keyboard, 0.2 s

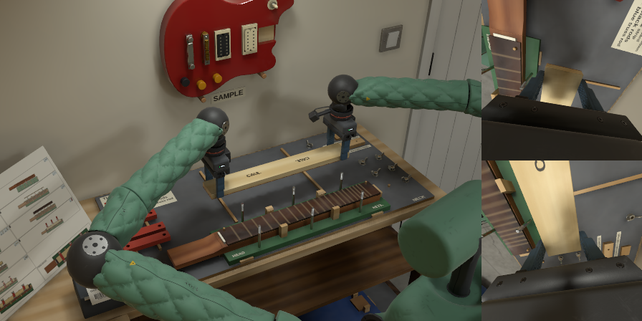R 285 1020 1516, 0 100 2, -43 -1 90, 65. L -84 1020 1337, -1 100 1, -44 -1 90, 65. Base. Camera 1150, -1 57 82, 100 1 0

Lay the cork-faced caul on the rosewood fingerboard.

R> d24 r3 s42 x10 L> d24 r3 s43 x10
